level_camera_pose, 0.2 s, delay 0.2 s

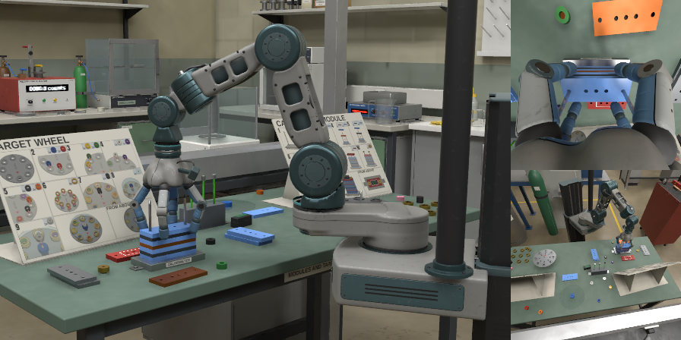R -193 399 1615, 0 100 0, -100 0 5, 92, tips 0 -56 157, 55 0 157, 0 55 157, -55 0 157. Base. Camera 1342, 0 16 99, 100 -1 0
R452600654500600500400500505092t500500500i500500500m500500500r500500500 B500500500

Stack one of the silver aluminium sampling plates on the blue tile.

R452598654500600500400500505101t500496500i505500500m500505500r495500500
